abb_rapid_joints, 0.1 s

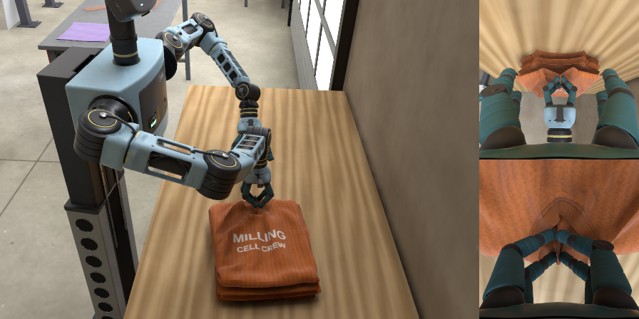R joints 71 -1 -101 78 -111 86 69, 399 52 88, 5 -17 -99, -97 -26 0, 0, tips 19 -12 128, 19 3 125, -19 7 127, -19 -9 128. L joints 53 87 -85 127 -78 34 37, 357 198 150, 17 -62 -76, 96 26 0, 112, tips 19 66 131, 19 -66 131, -19 -66 131, -19 66 131. Torso joints 790. Base. Camera 497 -970 1018, -12 79 -60, 99 17 3
T_ROB_R: MoveAbsJ [71.2,-1.4,-101.0,78.3,-110.6,85.6,69.2], vmax, fine, tool0;
T_ROB_R: g_MoveTo 0.0;
T_ROB_R: Set_thumb [18.6,-11.8,127.9];
T_ROB_R: Set_index [18.6,3.3,125.1];
T_ROB_R: Set_middle [-18.6,6.7,127.0];
T_ROB_R: Set_ring [-18.6,-9.2,127.6];
T_ROB_L: MoveAbsJ [52.6,86.8,-85.3,127.0,-78.4,34.4,37.0], vmax, fine, tool0;
T_ROB_L: g_MoveTo 111.7;
T_ROB_L: Set_thumb [18.8,66.4,131.3];
T_ROB_L: Set_index [18.6,-66.2,131.3];
T_ROB_L: Set_middle [-18.6,-65.9,131.0];
T_ROB_L: Set_ring [-18.6,66.0,131.2];
Set_torso [790.4];
Set_base [0.0,0.0,0.0];

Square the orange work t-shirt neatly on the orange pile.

T_ROB_R: MoveAbsJ [72.3,1.3,-99.4,81.9,-109.7,85.5,69.3], vmax, fine, tool0;
T_ROB_R: Set_thumb [18.6,11.6,114.2];
T_ROB_R: Set_index [18.6,-24.7,103.9];
T_ROB_R: Set_middle [-18.6,-25.9,102.6];
T_ROB_R: Set_ring [-18.6,25.0,102.2];
T_ROB_L: Set_thumb [18.8,65.9,130.8];
T_ROB_L: Set_index [18.6,-65.8,131.2];
T_ROB_L: Set_middle [-18.6,-66.3,131.2];
T_ROB_L: Set_ring [-18.6,66.3,130.8];
